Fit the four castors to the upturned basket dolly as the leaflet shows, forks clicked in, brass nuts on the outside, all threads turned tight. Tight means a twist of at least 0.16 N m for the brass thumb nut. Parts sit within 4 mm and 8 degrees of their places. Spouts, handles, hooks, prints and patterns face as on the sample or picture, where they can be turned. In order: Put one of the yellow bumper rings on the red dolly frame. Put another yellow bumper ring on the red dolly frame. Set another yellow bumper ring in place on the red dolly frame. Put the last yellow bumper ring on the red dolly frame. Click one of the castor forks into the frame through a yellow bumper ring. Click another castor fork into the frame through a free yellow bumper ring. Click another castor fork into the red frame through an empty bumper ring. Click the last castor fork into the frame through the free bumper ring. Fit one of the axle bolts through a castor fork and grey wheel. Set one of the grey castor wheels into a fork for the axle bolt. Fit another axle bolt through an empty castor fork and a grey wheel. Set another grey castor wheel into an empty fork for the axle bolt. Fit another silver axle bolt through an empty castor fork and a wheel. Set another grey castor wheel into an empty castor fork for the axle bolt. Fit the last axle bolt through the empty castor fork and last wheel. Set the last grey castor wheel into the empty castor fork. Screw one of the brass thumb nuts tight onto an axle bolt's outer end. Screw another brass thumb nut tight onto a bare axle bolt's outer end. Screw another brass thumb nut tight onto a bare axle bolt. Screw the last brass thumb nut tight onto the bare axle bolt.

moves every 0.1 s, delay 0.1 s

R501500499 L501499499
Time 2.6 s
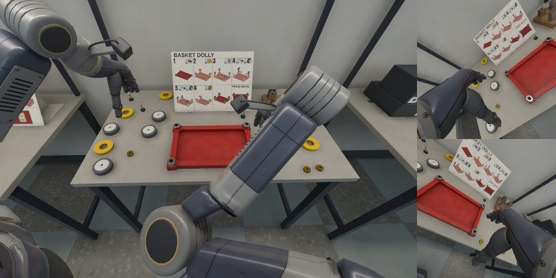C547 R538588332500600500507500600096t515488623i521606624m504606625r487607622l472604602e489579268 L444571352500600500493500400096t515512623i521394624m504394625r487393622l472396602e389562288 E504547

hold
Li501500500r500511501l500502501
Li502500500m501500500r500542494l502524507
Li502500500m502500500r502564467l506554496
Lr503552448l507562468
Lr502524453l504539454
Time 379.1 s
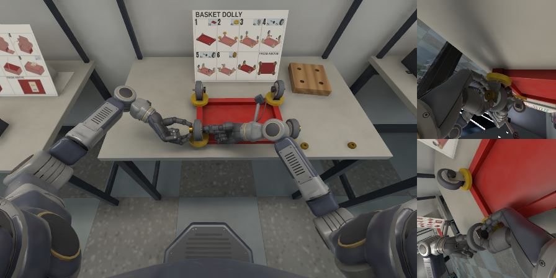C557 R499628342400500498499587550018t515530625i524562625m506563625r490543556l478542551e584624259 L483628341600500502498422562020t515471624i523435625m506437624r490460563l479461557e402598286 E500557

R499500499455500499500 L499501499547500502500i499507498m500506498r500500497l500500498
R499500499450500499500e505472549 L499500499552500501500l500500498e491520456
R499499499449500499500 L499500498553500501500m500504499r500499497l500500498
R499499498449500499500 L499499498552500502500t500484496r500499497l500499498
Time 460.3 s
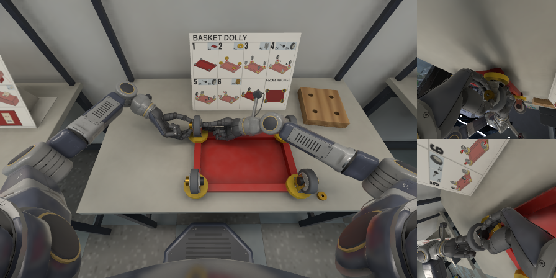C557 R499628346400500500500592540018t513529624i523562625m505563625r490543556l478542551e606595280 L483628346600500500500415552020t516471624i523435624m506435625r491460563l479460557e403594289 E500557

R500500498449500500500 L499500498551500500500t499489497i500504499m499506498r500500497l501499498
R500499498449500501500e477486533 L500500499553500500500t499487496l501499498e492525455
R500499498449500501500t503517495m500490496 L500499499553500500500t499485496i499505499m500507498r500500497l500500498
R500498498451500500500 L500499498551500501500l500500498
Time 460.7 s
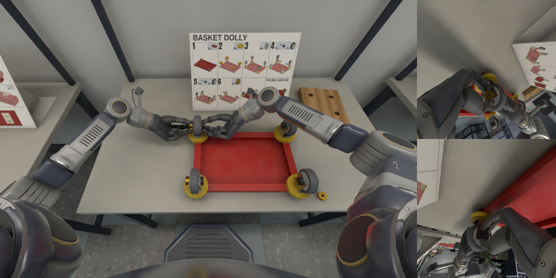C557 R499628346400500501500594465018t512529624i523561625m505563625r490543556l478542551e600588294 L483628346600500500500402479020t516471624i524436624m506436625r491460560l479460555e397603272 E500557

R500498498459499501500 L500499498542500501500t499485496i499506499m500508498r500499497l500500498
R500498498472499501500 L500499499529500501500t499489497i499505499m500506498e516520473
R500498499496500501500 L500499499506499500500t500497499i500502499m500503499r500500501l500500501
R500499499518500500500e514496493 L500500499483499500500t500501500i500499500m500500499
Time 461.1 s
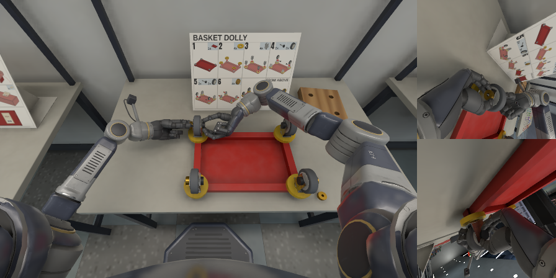C557 R499628346400500500501564423018t512529624i523561625m506563625r490543556l478542551e588588302 L483628346600501499500426433020t516470624i524435625m506435625r491459558l479460553e403615255 E500557

R500499499536500500500 L500500499464500500500t500502500i500498500m500498500e481472538
R500499499547500500500 L500500499453500500500
R500500499551500500500e529506472 L500499499449500500500e493466551
R500499499552500500500 L500499499449500500500
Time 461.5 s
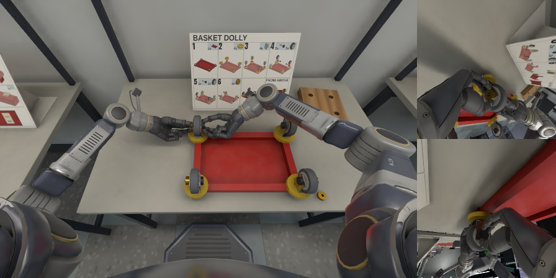C557 R499628346400500500500592461018t514529624i523562625m506563625r490543556l478542551e597587296 L483628346600500500500404474024t515473624i524433625m506433625r491460559l479460554e397606268 E500557

R500499499551500500500e519516468 L500500500449500500500i500501500
R500499499549500500500 L500500500451500500500t500501500i500503500m500503500r499500507l500501506
R500499499541500500500e506521472 L501499499459500500500t500497500i499500500m500502499r499500506l500501505
R500499498528500500500 L500499499472500500500t500491498i499502499m500504498r499499503l500500503
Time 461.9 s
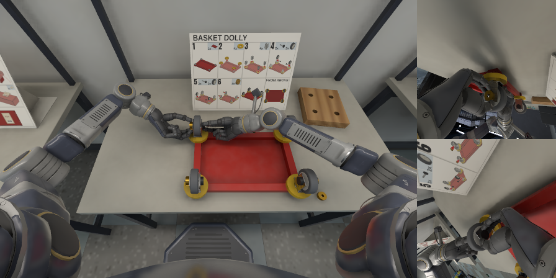C557 R499628346400500500500590543018t514529624i523562625m506563625r490543556l478542551e606594282 L483628346600501500500416555024t515474624i524435625m506434625r490460563l479461557e401595287 E500557

R499499498505500500500 L500499499496500500500t501485496i499504498m500506497r500499498l501500497
R499500499482500500500 L500500498518500500500t502484495i500507498m499508497r500500497l501499497e489501489
R500500499464500500500e495480527 L499500498536500499500t502486496r500500497
R500500498453500500500 L499500498547501500500r500500497l500500498
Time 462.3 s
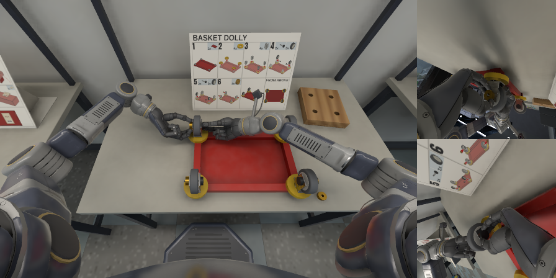C557 R499628346400500500500592540018t513529624i523561625m506563625r490543556l478542551e606595280 L483628346600500500500414552020t516471624i524435624m506436624r490460562l479460556e403594289 E500557

R500500498449500500500e483481534 L499500499551500500500t499486496l500500498
R500499498449500500500 L500499499552500500500t499485496r500499497l500500498
R500499498449500500500 L500499498552500500500e502531451
R500498498451500501500 L500499499551500500500r500499497l500499498
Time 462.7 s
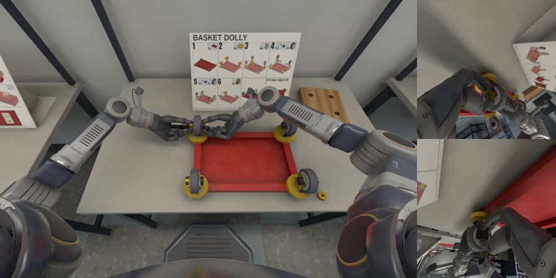C557 R499628346400501500501594465018t513529624i523561625m506563625r490543556l478542551e600587294 L483628346600500499500402479019t517470624i524436624m505436624r490459559l479460554e397603272 E500557

R500498499460500501500 L500498499542499500500e517529460
R500498499472500501500 L500498499529499500500t498490497i499505499m501505498
R500498498495500501500 L500499499506500501500t499497499i500502499m500502499r500500501l500501501
R500499498518500501500e513497494 L500500499483500500500t500501500i500499500m500499500
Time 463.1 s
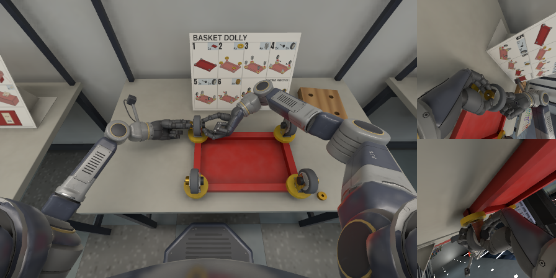C557 R499628346400500500500564423018t512529624i523561625m506563625r490543556l478542551e588587302 L483628346600500500500426433020t517470624i524435625m506435625r490459557l478459552e403615255 E500557

R500499499536499500500 L500500499464500500500t500502500i500498500
R500499499547500499500 L500500499453500500500t501501500m500499500e484466548
R500500499551500500500 L500500499449500501500
R500499499552500500500e524511470 L500500499448500501500
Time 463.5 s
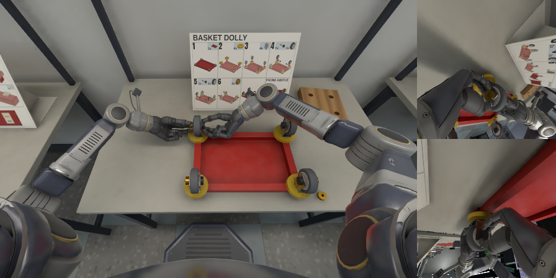C557 R499628346400500500500595470018t515529624i523562625m506562625r490543556l478542551e598587296 L483628346600500500500401483024t516473624i524434625m506434625r490459558l478460553e397605268 E500557

R500499499551500500500 L500499499449500500500t501499500i500501500
R500499499549500500500e513520468 L500499500451500500500t500500501i500502501m501503501r500501508l501501506e519481543
R500499499541500500500 L501499499459500500500i500503501
R500498499528500500500 L500500499472500500500t499497499i499499500m501500500
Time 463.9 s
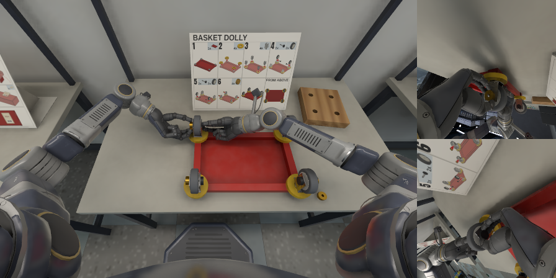C557 R499628346400500500500590543018t515529624i523562625m506562625r490543556l478542551e606593283 L483628346600501500501416555024t516474625i524434625m506435625r490460562l478461556e401595287 E500557

R500499499505500501500e500503497 L500499499496500499500t500488497i499503499m500504498r500499500l500499500
R500500498483500501500 L501499499518500500500t501482495i499506498m499507497r500500497l501500497
R500500498465500500500 L500500498536500500500i499508498m499509497l501500497e482507475
R500500499453500500500 L499500498547500500500r500500497l501499497
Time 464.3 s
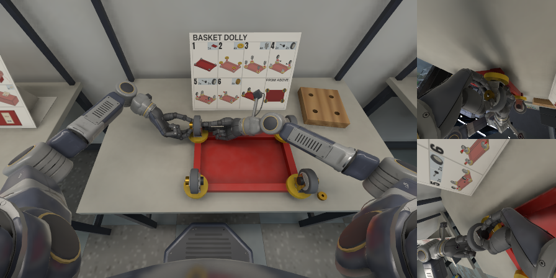C557 R499628346400500500500592540018t513529624i523561625m506563625r490543556l478542551e607595280 L483627346600501500501414552020t517470624i524436625m506435625r490459564l479461557e403594289 E500557

R500500498449500500500 L500500498551500500500t498485495r500500497l501500498e485520458
R500499498448500500500 L500499499552500500500l500500498
R500499498448499500500e471490532 L500499499552500500500t497484495r500500497l500500498e502531452
R500498498451499501500 L500499499551500500500
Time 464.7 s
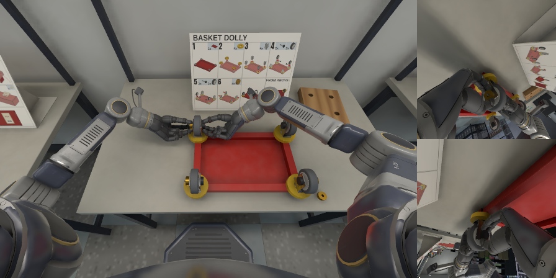C557 R499628346400500501500594465018t513529624i523561625m506563625r490543556l478542551e600588294 L483628346600500500500402479019t518470624i523436625m506436625r490460561l479461555e397603272 E500557

R500497498460500501500 L500498499542500500500t496487496i499506498m500506497r500499497l500499498
R500498498470500501500 L500498499530499500500t496488497i500505499m501506498l500499498e517521472
R500498499484500501500 L500499499517499500500t496490497i500504499m501505498r500499498
Lr499499498l500499499
